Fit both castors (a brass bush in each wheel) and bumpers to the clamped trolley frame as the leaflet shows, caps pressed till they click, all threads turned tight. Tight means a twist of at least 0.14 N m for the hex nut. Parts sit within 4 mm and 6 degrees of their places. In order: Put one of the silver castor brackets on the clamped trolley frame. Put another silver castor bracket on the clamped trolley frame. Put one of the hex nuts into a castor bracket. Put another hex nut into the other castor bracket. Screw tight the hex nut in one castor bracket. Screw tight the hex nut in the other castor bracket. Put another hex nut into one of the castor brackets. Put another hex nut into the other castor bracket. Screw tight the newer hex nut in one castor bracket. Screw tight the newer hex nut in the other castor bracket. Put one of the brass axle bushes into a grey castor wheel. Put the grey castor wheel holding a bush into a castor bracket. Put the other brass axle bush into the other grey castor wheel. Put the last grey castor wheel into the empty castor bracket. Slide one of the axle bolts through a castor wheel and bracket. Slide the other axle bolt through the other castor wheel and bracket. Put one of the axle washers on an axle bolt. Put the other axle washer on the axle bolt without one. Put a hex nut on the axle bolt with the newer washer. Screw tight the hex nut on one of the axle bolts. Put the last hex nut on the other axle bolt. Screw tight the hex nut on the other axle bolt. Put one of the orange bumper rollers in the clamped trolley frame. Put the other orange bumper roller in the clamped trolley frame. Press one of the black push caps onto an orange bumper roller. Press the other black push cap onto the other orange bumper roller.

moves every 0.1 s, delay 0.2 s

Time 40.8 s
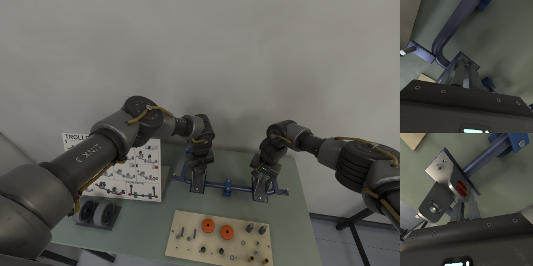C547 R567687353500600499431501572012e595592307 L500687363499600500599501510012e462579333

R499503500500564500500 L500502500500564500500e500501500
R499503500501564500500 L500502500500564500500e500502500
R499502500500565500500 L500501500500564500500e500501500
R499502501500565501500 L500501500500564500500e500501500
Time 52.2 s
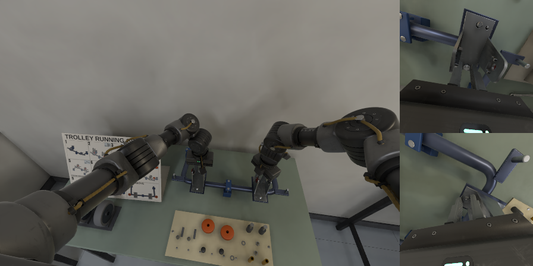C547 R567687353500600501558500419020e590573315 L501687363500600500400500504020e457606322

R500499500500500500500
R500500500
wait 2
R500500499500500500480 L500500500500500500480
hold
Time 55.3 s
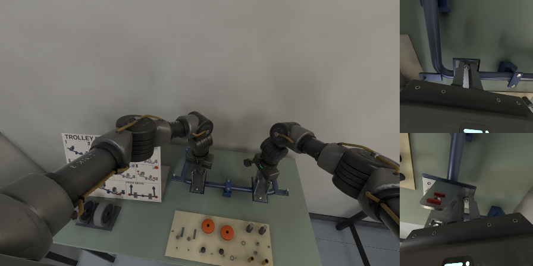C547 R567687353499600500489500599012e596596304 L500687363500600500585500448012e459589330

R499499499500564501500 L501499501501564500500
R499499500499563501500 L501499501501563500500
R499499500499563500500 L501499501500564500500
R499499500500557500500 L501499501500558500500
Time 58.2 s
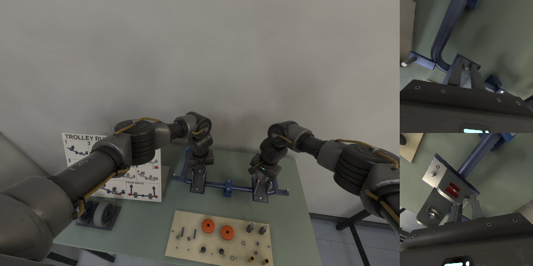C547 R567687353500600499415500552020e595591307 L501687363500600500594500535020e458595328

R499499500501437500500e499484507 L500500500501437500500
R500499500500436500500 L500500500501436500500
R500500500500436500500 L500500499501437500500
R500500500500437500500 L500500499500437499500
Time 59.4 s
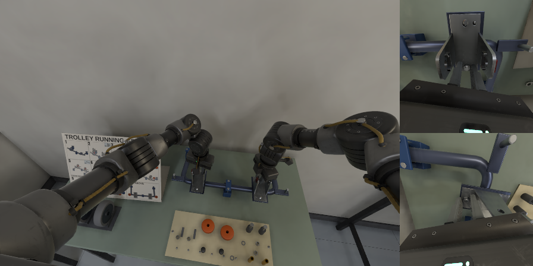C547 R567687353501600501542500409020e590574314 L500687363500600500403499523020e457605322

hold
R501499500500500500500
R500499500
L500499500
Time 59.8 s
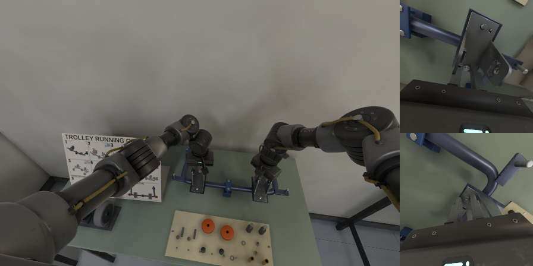C547 R567688353500600501560501420020e590573315 L500688363499600500400499502020e457606322

hold
R500500500500500500480 L500499500500500500480
L500500500
hold
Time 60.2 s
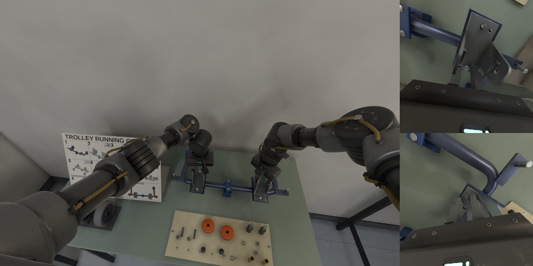C547 R567687353500600501559501420020e590573315 L501688363499600500400499502020e457606322

hold
R500500500500502499500 L501500500500503500500
R500500500500513499500 L501500500500514499500
R500500501500527499500 L501499500500528499500
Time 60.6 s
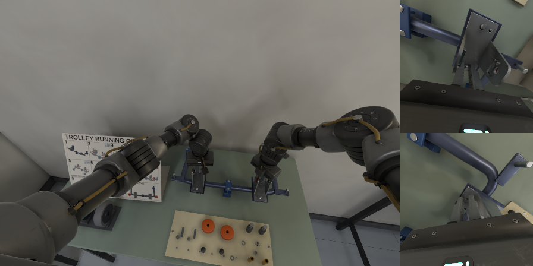C547 R567687353500600501559501420012e590573315 L500688363499600500400499502012e457606322

R500500501500544500500 L501499500500544499500
R500500501500556500500 L501499500500556500500
R500500500501562500500 L501499500500562500500
R500500500501563500500 L501499500500563500500
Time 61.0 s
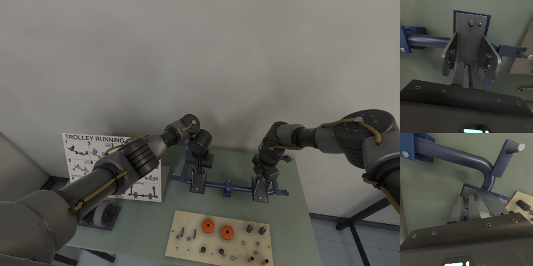C547 R567687353501600500521500402012e591577313 L501688363500600500410500544012e457604323

R500500500501563500500 L501499500500563500500e500488507
R500500500500564500500 L501499500500564500500
R500500500500564500500 L501499500500564500500
R500500500500564500500 L501499500500564500500
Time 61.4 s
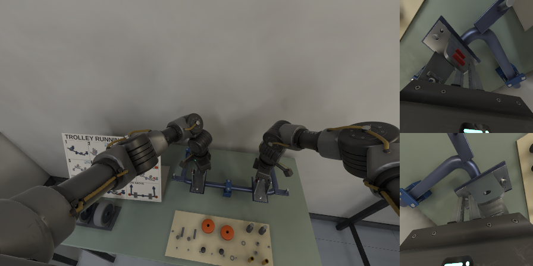C547 R567687353501600500439501421012e594583311 L501687363500600500475500597012e457600326

R500500500501563500500 L501499500500563500500
R500500499501563500500 L501499500500564500500
R499500499500564500500 L501499500501564500500
R499499499500563500500 L501499500501563500500
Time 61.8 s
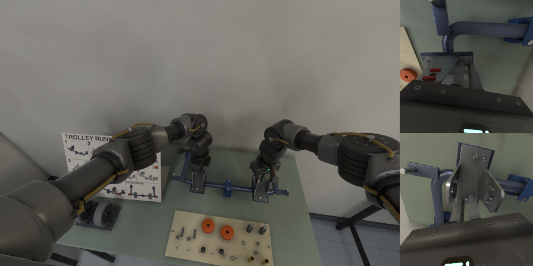C547 R568687353501600500400501495012e595588308 L500687363500600500557500582012e458596327

R499499499500563500500 L501499500500563500500
R499499500500564500500 L501499501500564500500
R499499500500564500500 L501499501500564500500
R499499500501563500500 L501499501501564499500
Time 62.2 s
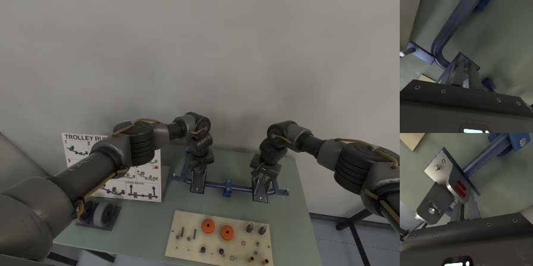C547 R568687353500600499431501573012e595594306 L500687363500600500600500509012e458592329

R499499500501563500500 L501499501501563499500
R499499500500563501500 L501499501500563500500
R499499500500563501500e499508496 L501499501500563500500
R499499500501564500500 L501499501500564500500
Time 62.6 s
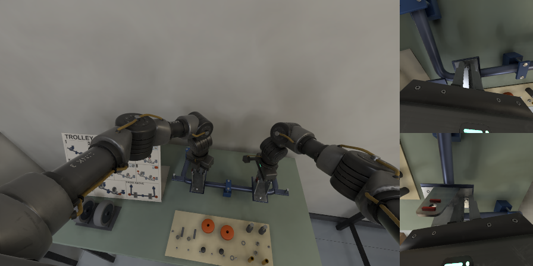C547 R568687353500600500511500599012e595598303 L500688363500600500572500430012e459588331

R499499500501564500500 L501498501501563499500
R499499501500562500500 L501498501501562500500
R499499501500552501500 L501498501500553500500
R499499501500540500500 L501498501500541500500
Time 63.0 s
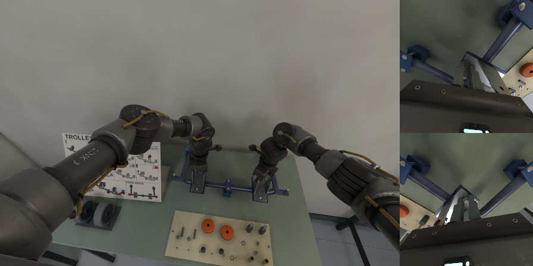C547 R567687353500600501583500556012e594602301 L500688363500600500494500400012e460583332

R499499501501523500500 L501498501500523499500
R499499501501510500510 L501498501501509499510
R499499501501502500508 L501498501501501500508
hold
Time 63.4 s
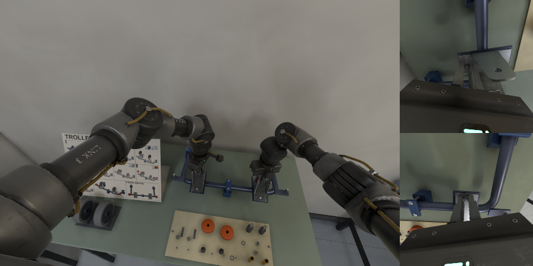C547 R567687353500600500599500512012e593604300 L500688363500600500448500415012e462580333

R500500500500499500500
R501500499500497500500 L500500499500498500500
R501500499500486500500 L500500499500487500500
R500500499500473500500 L500500499500473500500
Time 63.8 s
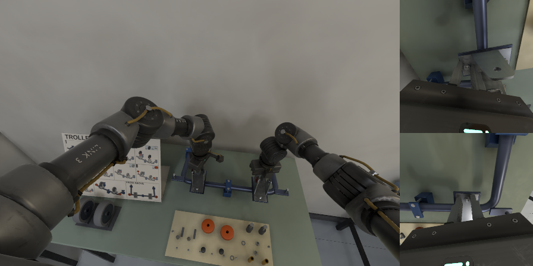C547 R567687353500600501599500511020e594604301 L501687363500600501448501415020e462580333

R499500500500456500500 L499500500500455499500
R499500500500444500500 L499501500500444499500
R500500500499438500500 L499501501500438500500
R500500500499436500500 L500501500500437500500
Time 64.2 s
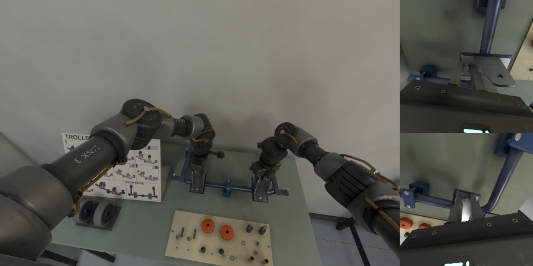C547 R567687353500600501586500552020e594602302 L500687363500600501488501401020e459583332

R500500500500436500500 L500500500500436500500
R500500500500436500500 L500500499500436500500
R500499500500436500500 L500500499500436500500
R500499500500437500500 L500500500500437500500
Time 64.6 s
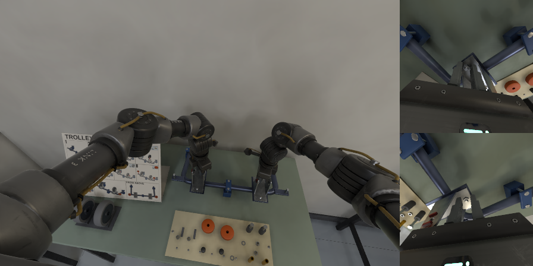C547 R567688353500600500516500599020e595598304 L501687363500600500568500426020e459589330

R500500500500437500500e501485507 L499500500500437499500
R500500499500436500500 L500500500500436499500
R500500500500436500500 L500501499500436500500
R500500500499437500500 L501500500500437500500
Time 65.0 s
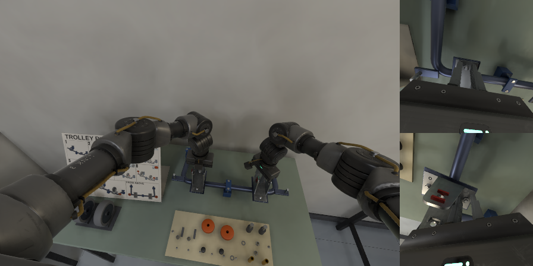C547 R567688353500600500436500576020e595592307 L500687363500600500600500504020e457593329

R500500500500437500500 L501500499500437500500
R500499500500436500500 L500500500500436500500
R500499499500436500500 L499500499500437500500
R500499500500437500500 L500499500500437500500
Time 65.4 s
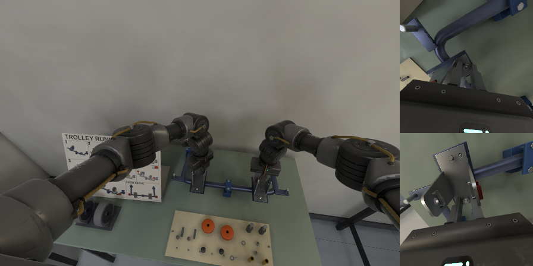C547 R567688353501600500400501500020e594587309 L501688363500600500562500579020e457597327

R500500500500437500500 L499500500500436500500
R500500500500437500500 L500500500500437500500
R500499501500436500500 L500501499500436500500
R500499500500436500500 L501500500500437499500
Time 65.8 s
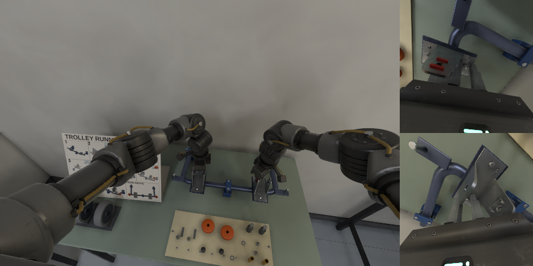C547 R567688353501600500435501424020e593582311 L500688363500600500480500598020e457601325

R499500500499436500500 L500500499500436499500
R500500500499439500500 L500499500500438500500
R500500500500448500500 L499500500500447500500
R500499500500460500500 L500500500500460500500
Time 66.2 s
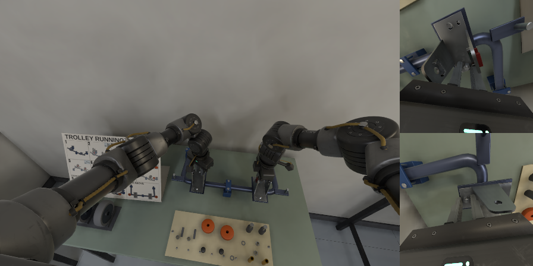C547 R567688353501600500516500401020e590576314 L501688363501600500413500549020e456605323

R500500500500477500500 L500501500500477500500
R499499500500491500500
R500500499500498500500 L500500500
hold
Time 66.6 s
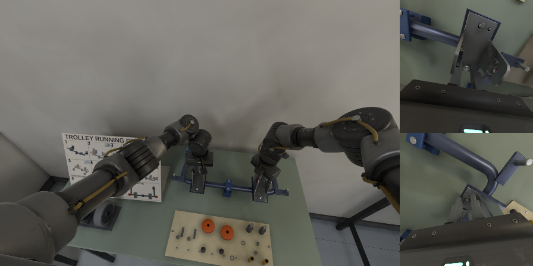C547 R567688353501600501559500419020e589573315 L501688363500600500400500503020e457606321

L500499500500500500500
hold
L500500500
hold
R500500500500501501500 L500500499
R500500500500501501480 L500500499500500500480
hold
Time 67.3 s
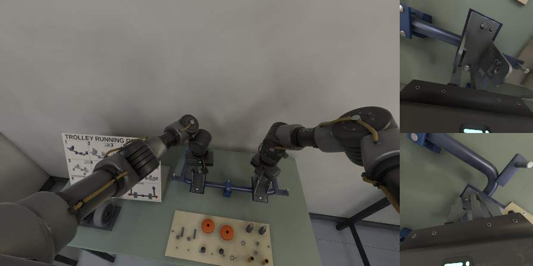C547 R567688353501600501560500420020e589573315 L501688363500600500400500503020e457606321

hold
hold
hold
hold
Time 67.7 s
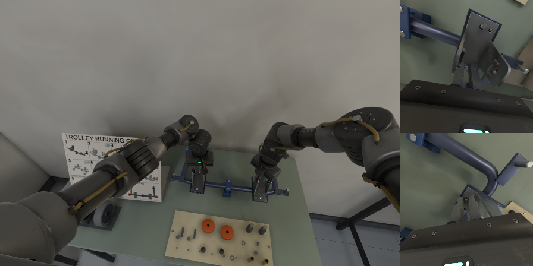C547 R568688353500600501559501419012e590573315 L500688363500600500400500503012e457607322

R500500500500507500500 L501500500500507500500
R500500500500519500500 L501500500500519500500
R500500500500536500500 L501500500500536500500
R500500500500551500500 L501500500500551500500e500490507
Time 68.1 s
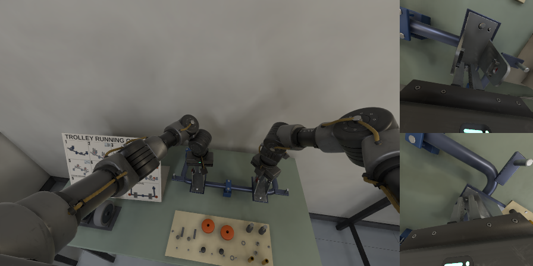C547 R568688353500600501550500414012e590574314 L500688363500600500401500513012e457606322

R500499500500560500500 L501500500500560500500
R499499500500563500500 L501500500500563500500
R499499500500563501500 L501500500500564500500
R499499500500563501500 L501500500500564500500
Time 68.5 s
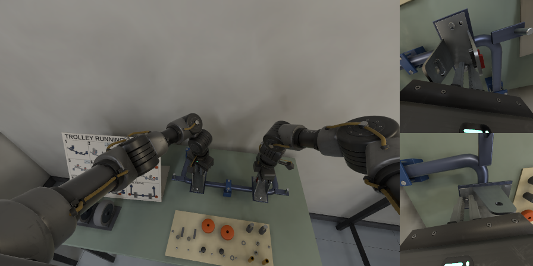C547 R567687353501600500478500403012e593579312 L500687363500600500436500577012e457602324

R499499500500563500500 L501500500500564500500
R500499500500563500500 L501499500500564500500
R499499500500564500500 L501499500500564500500
R499499500500564501500 L501499500500564500500
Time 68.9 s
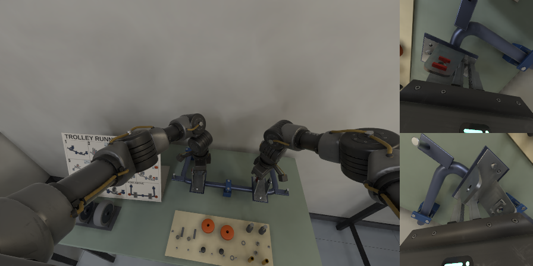C547 R567687353501600500411500454012e594585310 L500688363499600500517500599012e457598326

R499499500500564500500 L501499500500565500500
R499499500500563500500 L501499500500564500500
R499499500500563500500 L501499500500564500500
R499499500500564501500 L501499500500564500500
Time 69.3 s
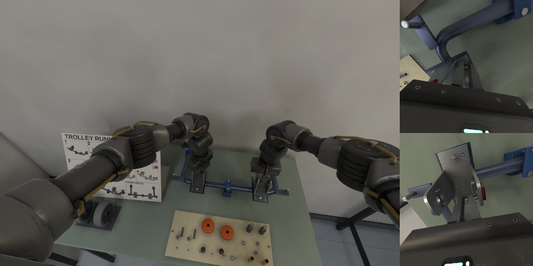C547 R567687353500600499407501537012e595591307 L500688363499600500586501550012e458595328

R499499500500563500500 L501499500500563500500
R499499500500563500500e500508495 L501499500500563500500
R499499500500563500500 L501499500500563500500
R499499500500564501500 L501499500500564500500
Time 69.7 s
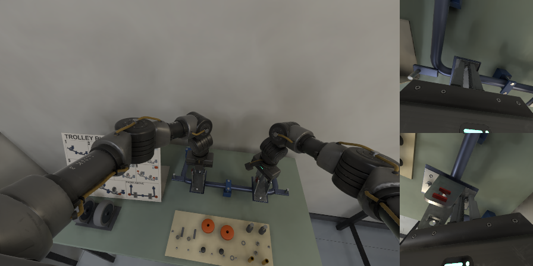C547 R567688353500600499468501595012e595595305 L500688363499600500594501467012e458591329

R499499500500563500500 L501499500500563500500
R499499500500563500500 L501499500500563500500
R499499500500563500500 L501499500500564500500
R499499500500564501500 L501499500500564500500
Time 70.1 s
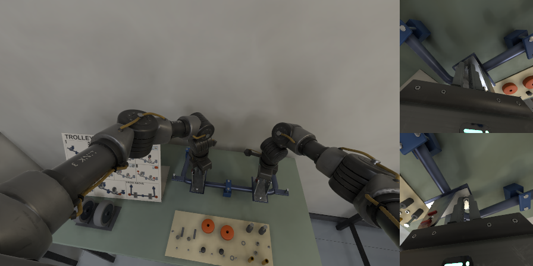C547 R567688353500600500551500586012e595600303 L500688363500600500537500407012e459586331

R499499500500559501500 L501499500500559500500
R499499500500549500500 L500499500500548500500
R500499500500533500500 L500499500500533500500
R500499499500517500500 L499499500500517500500
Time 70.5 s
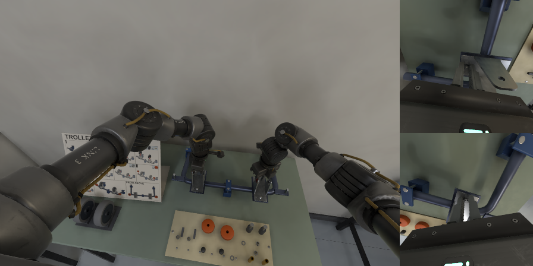C547 R567688353499600501597500526013e594604301 L501688363500600500461500408013e461582332

hold
hold
hold
hold
R500499500500501500510
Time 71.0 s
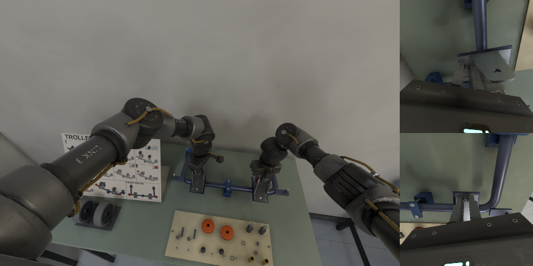C547 R567688353500600501599500512013e594604300 L501688362500600500448500414014e462581332

R500499500500501500507
hold
hold
hold
hold
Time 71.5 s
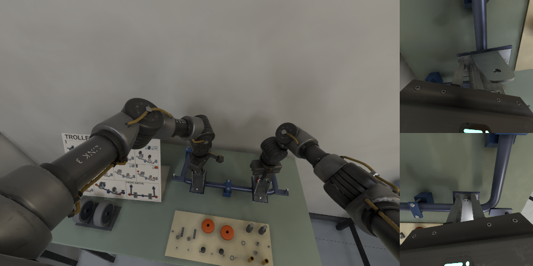C547 R567687353500600501599500511020e594604300 L501688363500600500448500414014e462581332

R499499500
R499494500
R500488500e506492503
R501482500e509487505
R500481499e509485506
R500486499
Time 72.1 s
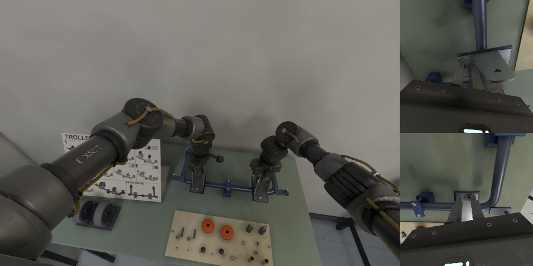C547 R567684353500600501599500511020e596602301 L501688363500600500448500414014e462581332

R500494499
hold
hold
hold
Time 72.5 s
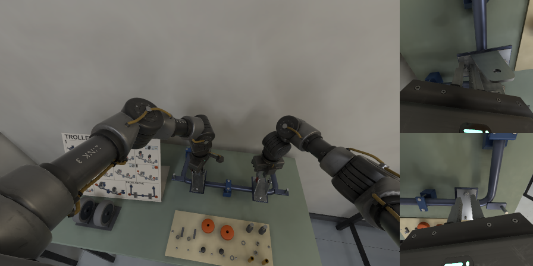C547 R567680353500600501599500511020e597599302 L501688363500600500448500414014e462581332

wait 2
Re502493503
Re504486506
Re505482507
Re505482507
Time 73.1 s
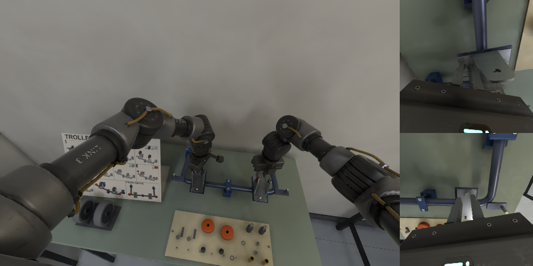C547 R567680353500600501599500511020e598597303 L501688363500600500448500414014e462581332

Re504481508
Re503481508
Re501480508
Re500480508
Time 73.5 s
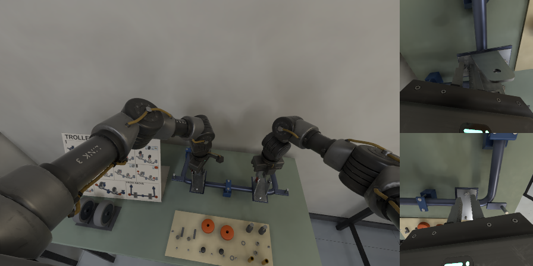C547 R567680353500600501599500511020e599589306 L501688363500600500448500414014e462581332

Re499482507
hold
hold
hold
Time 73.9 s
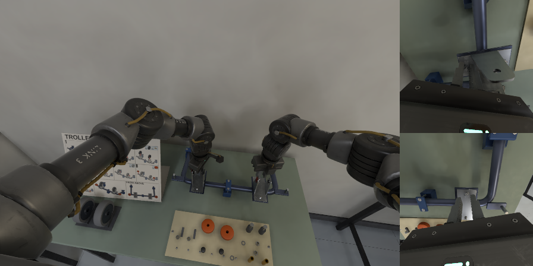C547 R567680353500600501599500511020e599583309 L501688363500600500448500414014e462581332

R500487506 L499499501500500500510
R500473513 L499499501500500500506
R500455523
R500448526e490464513 L500499499
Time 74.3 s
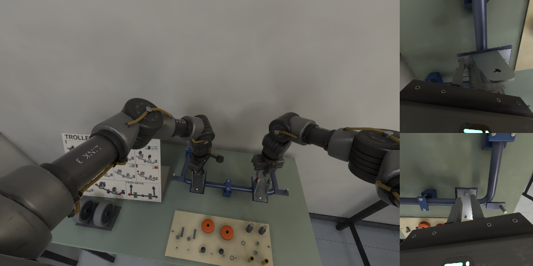C547 R567675355500600501599500511020e599580310 L500688363500600500449500414019e462581332

R500450525e488460513 L501494499
R500462518e489465509 L499486500
R500478510e491478507 L493471501501499500500
R500490504 L484460501500497500500
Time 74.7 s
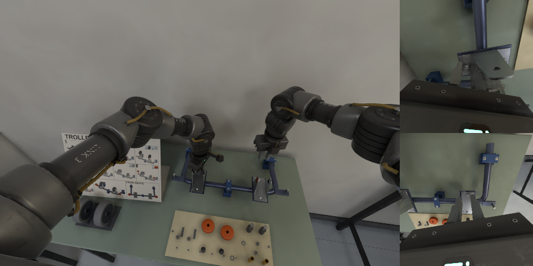C547 R568657364500600501599500511020e595567314 L501685363500600500448500414020e461579333

L468460500500494500500
R500500500 L452468496499492500500e446469512
L442477488500490500500
L442483480500489500500
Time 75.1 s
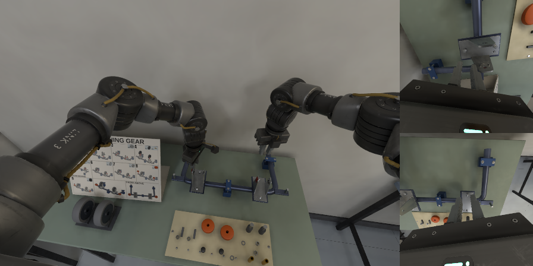C547 R568655365500600501599500511020e594564315 L489671363500600501454500411020e445566338

L445489470499488500500
L451493462499487500500
L460499453499487500500
L469505446499487500500
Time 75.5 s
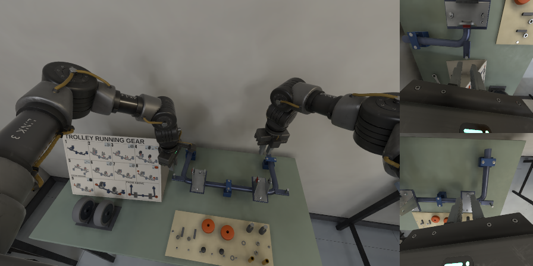C547 R568655365500600501599500511020e594564315 L468666352500600501469501405020e421560338

L481511441499487500500
L492515439500487500500e491519495
L504520441500488500500e509523499
L514523443499489500500
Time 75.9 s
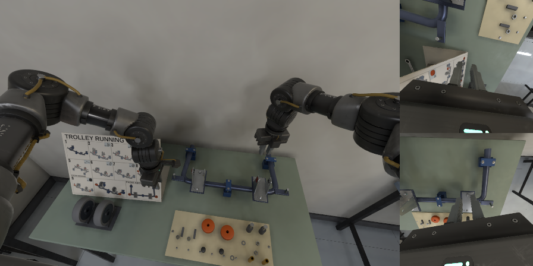C547 R568655365500600501599500511020e594564315 L459669330500600501487501401020e409565335

L524527447499490500500
L530530452499490500500
L534535459500491500500
L534537466500492500500
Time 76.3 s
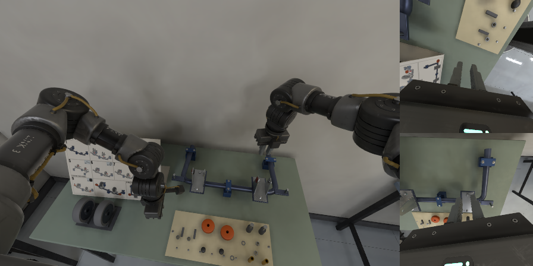C547 R568655365500600501599500511020e594564315 L467680309500600500501500400020e421579335

L528535477500495500500
L520530486500497500500
L509518495
L503508498
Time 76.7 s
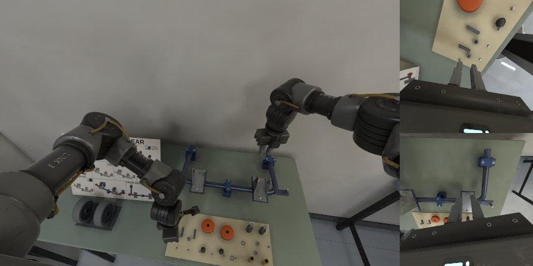C547 R568655365500600501599500511020e594564315 L478694299500600500509500400020e434594331

hold
hold
hold
R498503487500494500500 L499510501500501500500
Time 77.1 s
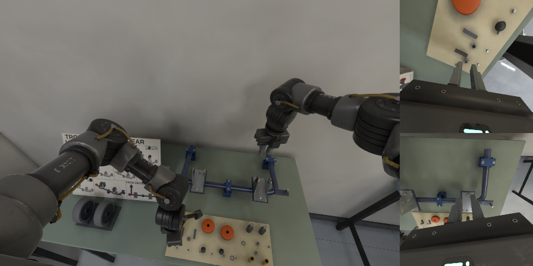C547 R568655365500600501599500511020e594564315 L479696299500600500509500400020e436596330

R495506473500486500500 L498520501500502500500
R492505455500471500500 L497524500
R490502445500459500500 L499518499
R490500439500450500500 L500512499
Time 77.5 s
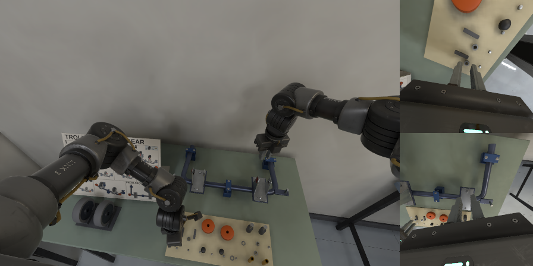C547 R566657356500600501596500529020e601564312 L478702299500600500507500400020e435599328

R490501439499448500500e522493490 L500508499
R490504440499448500500e515494493 L500504500
R489508443499448500500 L500502501500500500480
R489513443499448500500
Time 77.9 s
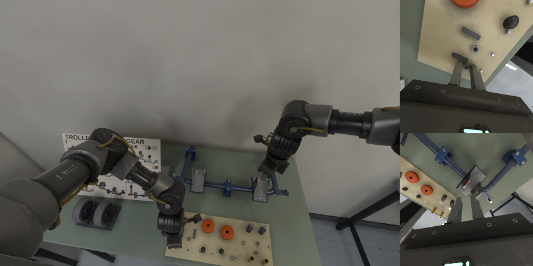C547 R562657333500600501556499583020e611562308 L478705299500600500508500400020e434601327

R489517444499448500500
R490523445500449500500
R490529446500449500500e492525500
R491536448500450500500e489530500
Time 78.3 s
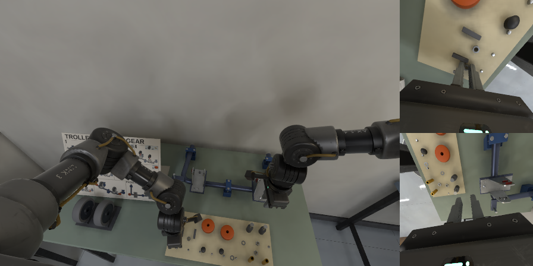C547 R558663311499600501489499599020e612567307 L478705299500600500507500400012e434601327

R491541452500453500500e487537498 L500501500
R492547458500456500500
R494550465500462500500
R496546476500473500500
